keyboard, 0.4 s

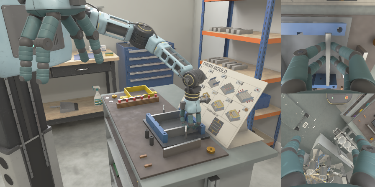R -130 83 361, 0 100 0, 46 0 89, 112, tips 19 -66 131, 19 66 131, -19 66 131, -19 -66 131. L 196 482 814, -2 100 1, 32 2 -95, 3, tips 19 10 130, 19 -10 130, -19 -10 131, -19 10 130. Base. Camera 539, -1 37 93, 100 3 0

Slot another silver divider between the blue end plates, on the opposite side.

L> x3 thumb 0 20 11 index 0 -31 23 middle 0 -31 23 ring 0 32 23
